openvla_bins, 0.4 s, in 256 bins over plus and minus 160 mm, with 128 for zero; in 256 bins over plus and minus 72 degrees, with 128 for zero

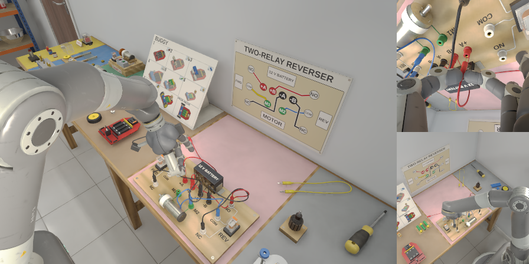R -51 116 816, 40 77 50, -5 -53 85, 1, tips 0 -13 160, 30 94 176, 0 12 161, -30 95 176. Base. Camera 1553, -3 -75 -66

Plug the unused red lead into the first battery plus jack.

128 132 132 128 128 128 0 128 128 128 128 128 128 128 128 128 128 128 128 128 128 128
